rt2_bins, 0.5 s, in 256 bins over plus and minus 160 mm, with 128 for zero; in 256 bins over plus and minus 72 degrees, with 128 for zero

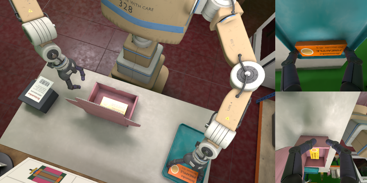R 435 -142 105, -2 25 -97, -100 -8 0, 26, tips 0 -21 146, 0 21 147. L 602 448 23, 45 0 -89, -1 100 0, 124, tips 0 71 146, 0 -70 147. Base. Camera 650 189 854, -35 -9 -93, -39 92 6

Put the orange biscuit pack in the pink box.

0 128 128 128 128 128 128 203 128 128 128 128 128 128 113 112 200 128 128 129 35 128 128 128 128 128 128 128 128 128
